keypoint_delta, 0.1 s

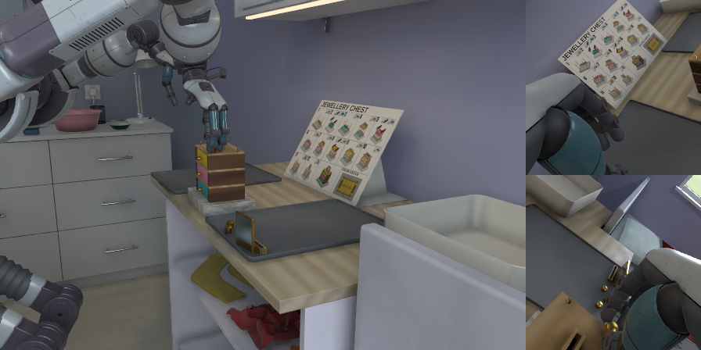R -130 202 1208, -1 100 -5, 46 -4 -89, 10, tips 20 43 153, 34 74 154, 8 73 154. L -273 118 1597, 5 100 0, -100 5 8, 28, tips 22 -34 153, 34 -83 155, 9 -82 154. Base. Camera 388, 0 23 97, 100 0 0

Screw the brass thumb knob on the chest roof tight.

R499497500494500502506500498t501500500i500501500m500501500 L500500500496501501505500500t500500500i500500500m500500500 B500500500
